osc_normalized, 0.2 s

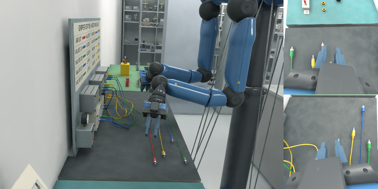R 415 -267 107, 21 -67 -71, -96 -30 0, 23. L 418 357 104, 17 68 -71, 97 -25 0, 23. Base. Camera 509 1245 529, -5 -96 -29, -100 4 5

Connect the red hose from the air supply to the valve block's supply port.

[-0.056, -0.109, -0.157, 0.001, 0.000, -0.130, 0.51, -0.067, 0.136, -0.134, 0.009, -0.005, 0.169, 0.51, 0.000, 0.000, 0.000]
